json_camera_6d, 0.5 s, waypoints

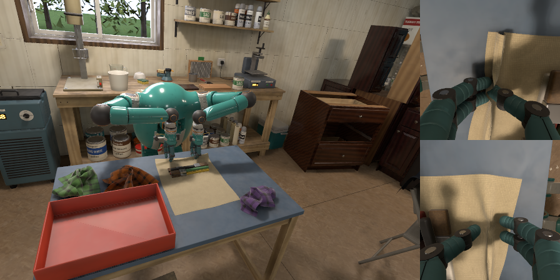R -212 90 1209, -12 88 45, -40 -46 79, 26, tips 0 -22 145, 12 21 147, -12 21 146. L -79 91 1271, -11 88 46, 40 46 -79, 0, tips 0 5 143, 12 -6 145, -12 -7 145. Base. Camera 689, 11 -88 -46
{"right": {"position": [-0.212, 0.090, 1.209], "rotation": [-0.909, 0.090, -0.407, -0.401, -0.459, 0.793], "gripper": 0.026, "thumb": [0.000, -0.022, 0.145], "index": [0.012, 0.021, 0.147], "middle": [-0.012, 0.021, 0.146]}, "left": {"position": [-0.079, 0.091, 1.271], "rotation": [0.911, -0.094, 0.401, 0.397, 0.465, -0.792], "gripper": 0.000, "thumb": [0.000, 0.005, 0.143], "index": [0.012, -0.006, 0.145], "middle": [-0.012, -0.007, 0.145]}, "base": [0.000, 0.000, 0.000]}

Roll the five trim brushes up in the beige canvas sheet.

{"right": {"position": [-0.213, 0.090, 1.211], "rotation": [-0.909, 0.090, -0.407, -0.401, -0.459, 0.793], "gripper": 0.035, "thumb": [0.000, -0.026, 0.145], "index": [0.012, 0.025, 0.147], "middle": [-0.012, 0.025, 0.146]}, "left": {"position": [-0.079, 0.091, 1.272], "rotation": [0.911, -0.094, 0.401, 0.397, 0.465, -0.792], "gripper": 0.000, "thumb": [0.000, -0.004, 0.139], "index": [0.012, 0.000, 0.142], "middle": [-0.012, 0.000, 0.142]}, "base": [0.000, 0.000, 0.000]}
